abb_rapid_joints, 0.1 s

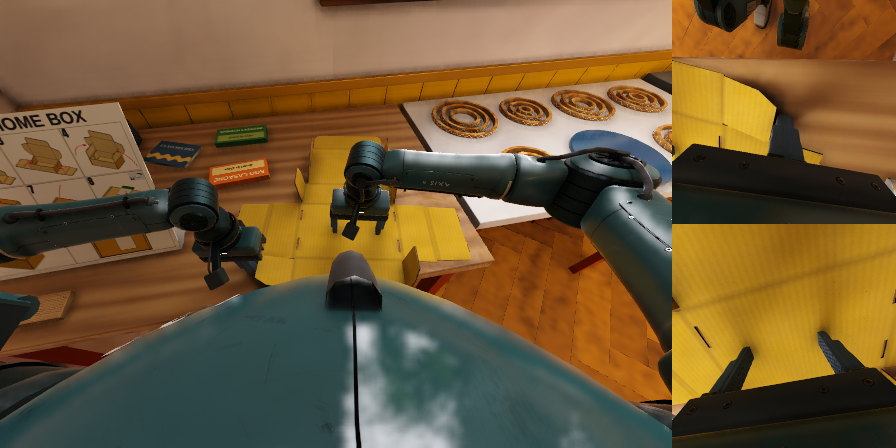R joints 73 20 -92 98 -112 83 -101, 428 -28 16, 9 0 -100, 0 100 0, 90. L joints 58 61 -83 130 67 -78 71, 316 196 13, 0 -11 -99, -3 99 -11, 0. Torso joints 373. Base. Head 3 55. Camera 100 4 490, 58 3 -81, 5 -100 0
T_ROB_R: MoveAbsJ [72.8,20.2,-92.4,97.8,-112.2,83.0,-100.7], vmax, fine, tool0;
T_ROB_R: g_MoveTo 90.1;
T_ROB_L: MoveAbsJ [57.8,60.8,-82.7,129.6,66.8,-78.0,70.7], vmax, fine, tool0;
T_ROB_L: g_MoveTo 0.0;
Set_torso [372.6];
Set_base [0.0,0.0,0.0];
Set_head [2.9,54.6];

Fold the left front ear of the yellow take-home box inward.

T_ROB_R: MoveAbsJ [72.0,20.7,-93.1,97.3,-113.0,81.7,-102.3], vmax, fine, tool0;
T_ROB_R: g_MoveTo 90.4;
T_ROB_L: MoveAbsJ [57.9,60.7,-81.8,129.8,67.9,-77.0,70.5], vmax, fine, tool0;
T_ROB_L: g_MoveTo 0.4;
Set_torso [371.7];
